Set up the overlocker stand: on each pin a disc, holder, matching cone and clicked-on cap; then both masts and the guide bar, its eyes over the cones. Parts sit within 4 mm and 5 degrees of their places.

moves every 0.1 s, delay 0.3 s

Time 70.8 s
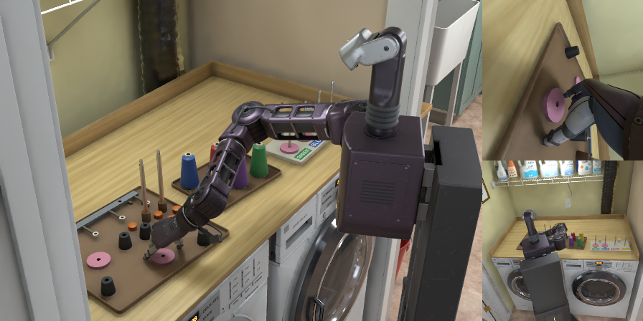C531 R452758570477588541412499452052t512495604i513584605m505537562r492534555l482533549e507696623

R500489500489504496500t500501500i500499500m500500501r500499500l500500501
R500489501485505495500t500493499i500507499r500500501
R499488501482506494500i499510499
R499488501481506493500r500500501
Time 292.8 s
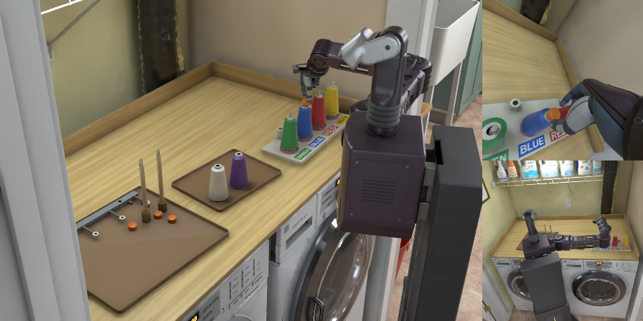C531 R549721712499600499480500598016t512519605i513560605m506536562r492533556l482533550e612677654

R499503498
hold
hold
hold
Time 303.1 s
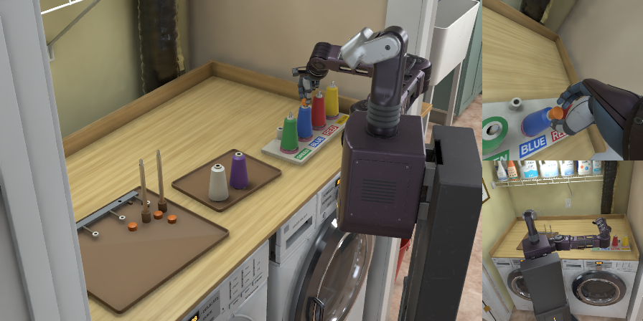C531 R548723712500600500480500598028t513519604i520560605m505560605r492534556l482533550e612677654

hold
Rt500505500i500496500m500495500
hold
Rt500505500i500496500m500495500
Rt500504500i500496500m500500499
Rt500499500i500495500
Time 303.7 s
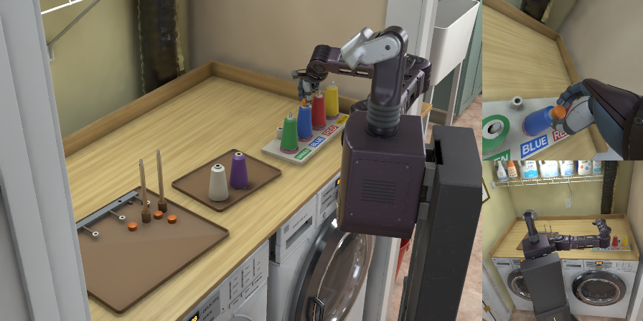C531 R548724712500600500480500598024t513521604i520558605m505557605r492534556l482533550e612678654

Rt500501500i499500500m500498500
Rt500503499i499500499m500496499r500500499l500500499
Ri499499499r500500498l500500498
R499498499m500497499
R499496499r500501498l501500498
R500495499
hold
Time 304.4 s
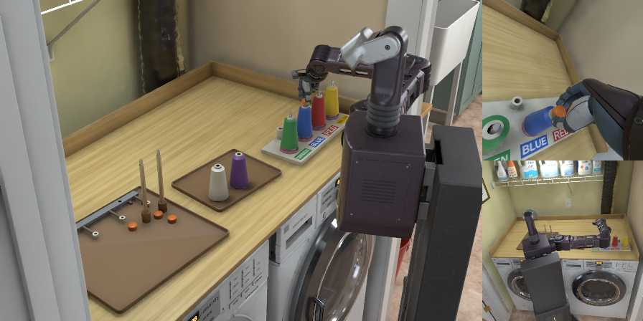C531 R548724712500600500480500598019t513524604i520555605m505556605r492534554l482533549e612678654

R500497498
hold
hold
hold
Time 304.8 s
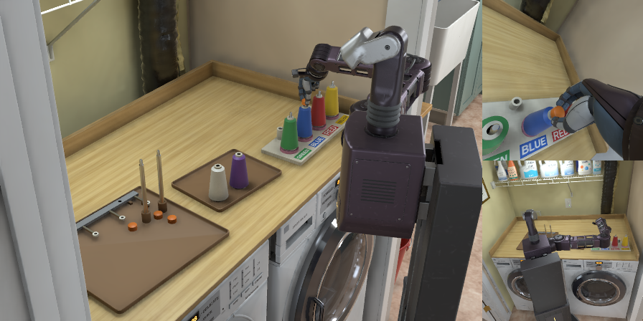C531 R548723712500600500480500598019t513524604i520555605m505556605r492534553l482533548e612677654

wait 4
Rt500502500i500499500m500498500
Rt500501500m500499500
Rt500499500i500501500m500501500
R499499499t500497500i500503500m500503500
Rt500495500i500505500m500505500
Rt500494500i500505500m500506500r500500501l500500501
Rt500495500i500504500
Rr500500502l500500502
hold
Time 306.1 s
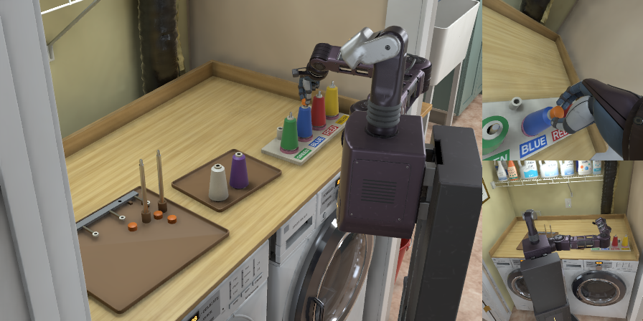C531 R548723712500600500480500598027t513520605i520559605m505560606r492535553l482533548e612677654

Rt500499500
R499498499r500499501
R499489499
R499479498
R493474495501497500500e497490501
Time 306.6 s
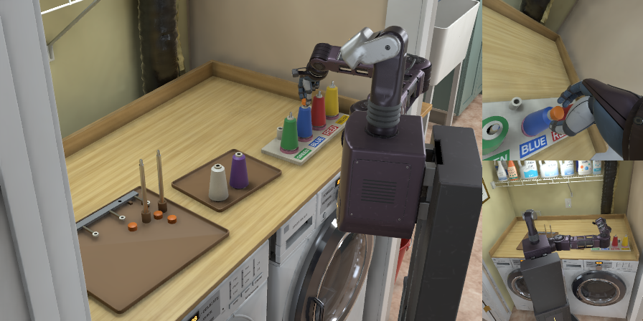C531 R548723712500600500480500598034t512516604i520562605m505563606r492534555l482533550e612677654

R485476491501493500500e495485502
R471483485501487499500e490488505
R459489480502483499500e484493508
R453493477502480500500e483500509
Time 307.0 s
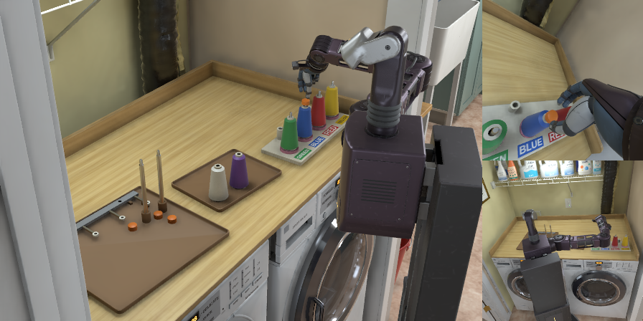C531 R546715711500600501476499597034t512516604i520562605m505563606r492534556l482533550e612674654

R452494475502478500500
R456494474502478500500
R458495472503478499500
R458497466503478500500
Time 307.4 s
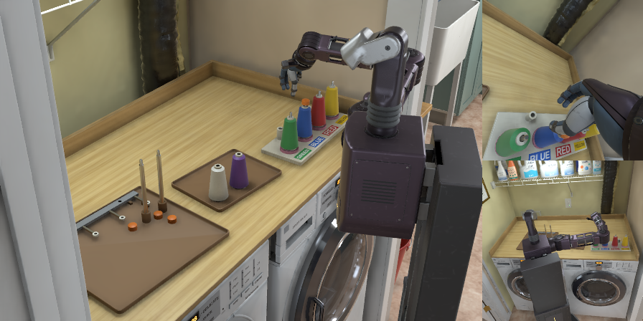C531 R531711703500600503454498589034t512516604i520562605m505563606r492533556l482533550e606673658

R458499461502479500500
R460501453502480500500
R464503447502481500500
R470506442502481500500
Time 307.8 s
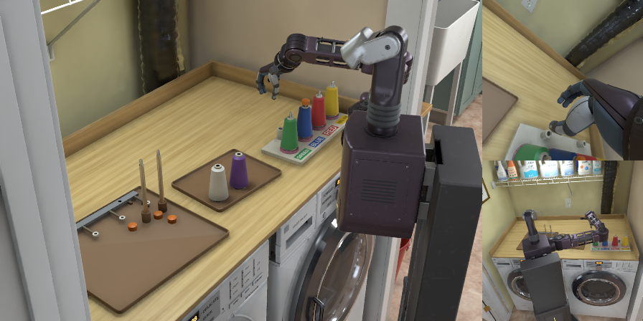C531 R515710692499600506431495572034t512516604i520562605m505563606r492533556l482533550e598674660

R476509440502480499500
R481511440502478499500
R484512440502478499500
R483514441502478500500
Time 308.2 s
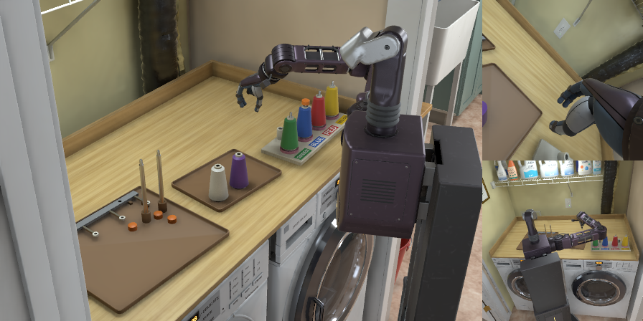C531 R503712671498600509415494552034t512516604i520562605m505563606r492533556l482533550e591675663

R479516440502479500500
R475519443501481500500
R470520444501482499500
R467523447502482499500
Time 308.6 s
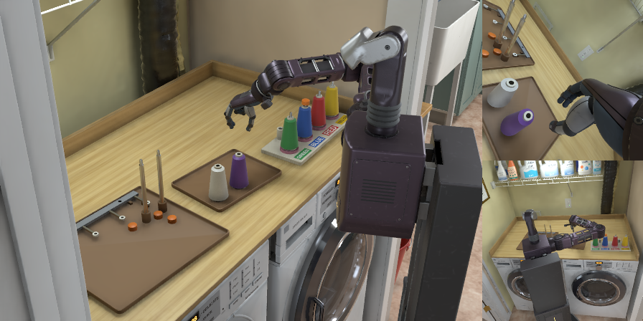C531 R497717650496599511404493526034t512516604i520562605m505563606r492533556l482533550e584677664

R464524450502481500500e449517497
R462525455502480500500e450515493
R460524460502479500500e452514490
R458525463502479500500e452516486
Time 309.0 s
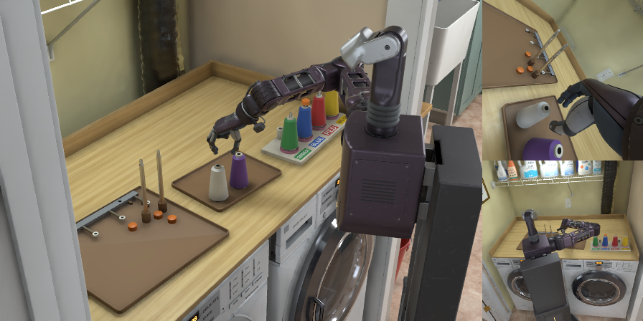C531 R485726630494599512400494502034t512516604i520562605m505563606r492533556l482533550e565683664

R456527465502479500500e454515484
R455527467502480500500e456517481
R457526469502482500500e457514478
R464522474502486500500e466514480
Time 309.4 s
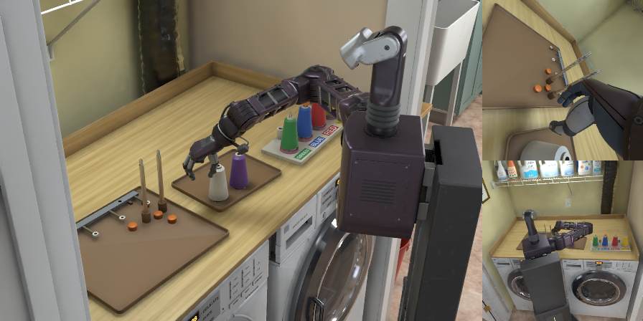C531 R469735615491599513403495475034t512516604i520562605m505563606r492533556l482533550e547689659

R474515481501491501500e475508484
R486508489
R495503495500498501500
hold
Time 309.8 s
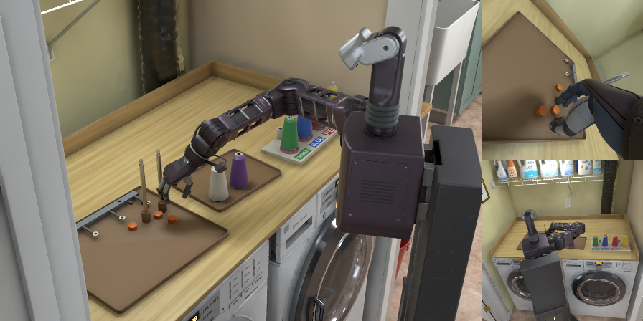C531 R455744606489599513410496457034t512516604i520562605m505563606r492533556l482533550e533694652

hold
R501499499
hold
R501499499
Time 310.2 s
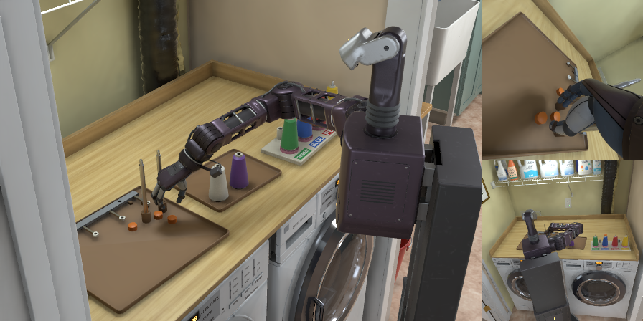C531 R454745605488598513411495455034t512516604i520562605m505563606r492533556l482533550e532694651

R503499499
hold
hold
hold
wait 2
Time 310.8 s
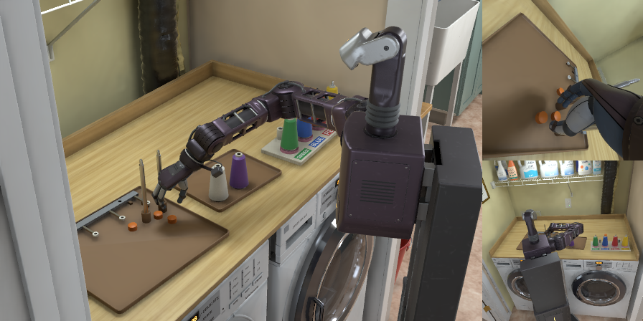C531 R454745605488598513411495455034t512516604i520562605m505563606r492533556l482533550e532694651

R501499499
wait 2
R501501499
R500509499
R500519499501500500500
R500526498
R501526498
R501522499
R501516499
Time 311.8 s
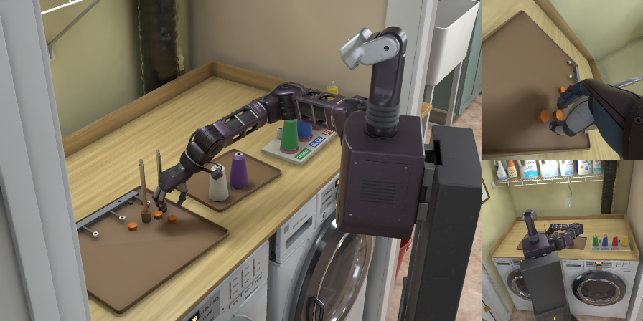C531 R454749605489598514411496455034t512516604i520562605m505563606r492533556l482533550e532697650

R501509499
hold
hold
hold
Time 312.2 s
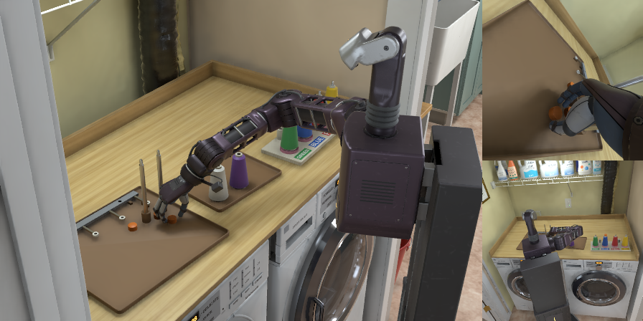C531 R454757605488598514411496455034t512516604i520562605m505563606r492533556l482533550e532700649

Rt500505500i500495500m500494499
R500499498
Ri500495500m500494500
Rt500504500i500495500m500495500
Rt500504500i500495500m500495500
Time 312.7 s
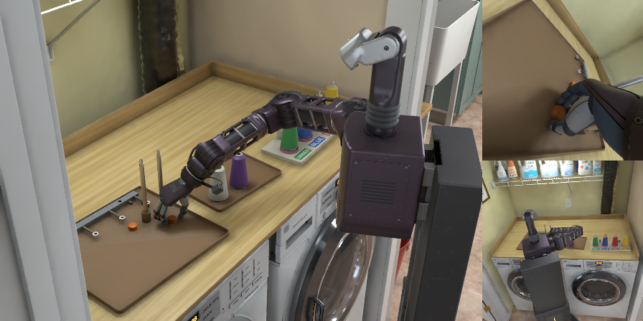C531 R454758605488598514411496455027t512519605i520559605m505559605r492533556l482533550e532700649

Rt500504500i500495500m500495500
Rt500499500i500495500m499500500
Rt500503499i500499499m500499499
Rt501510497i499497498m500496498r500500499l500500499
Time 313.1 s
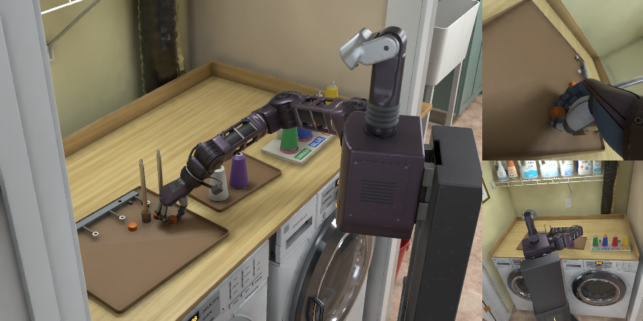C531 R454757605488598514411496455019t512522605i520554606m505554606r492533556l482533550e532700649

Rt502516496i499495498m500494498r500500497l500500498
Rt501511497i499496499m500495498l501500498
Rl501500498
Ri499495499m500494498r500500498l501500498
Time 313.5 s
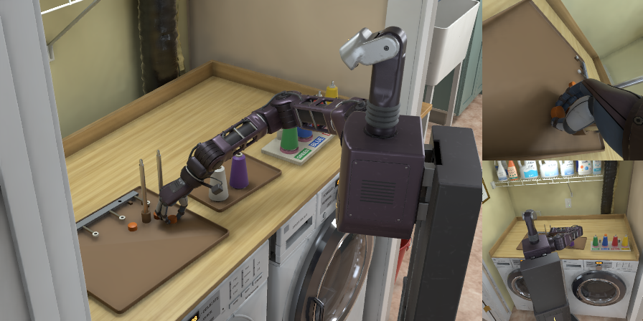C531 R454757605488598514411496455017t513524604i520553605m505554605r492533554l482533549e532700649

Rr500500498l500500498
hold
Rt501510498r500500498l500500498
Ri499495498r500500498
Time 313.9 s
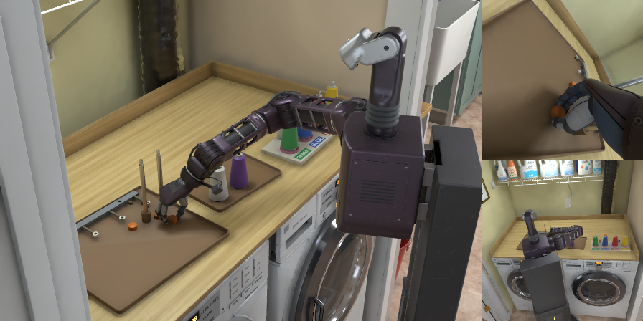C531 R454757605488598514411496455017t513524604i520553605m505554605r492533552l483533546e532700649

Rr500500498l500501498
R501495499t501511497r500501498
R501489499
R505480503500502500500
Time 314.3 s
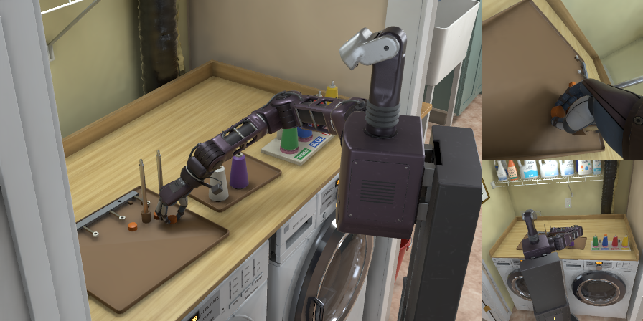C531 R454757605488598514411496455017t513523604i520552605m505554605r492533549l482533544e532700649

R512474509500504500500
R522468517500507500500
R531464524500510500500r500501499l500501499
R537461529500514500500
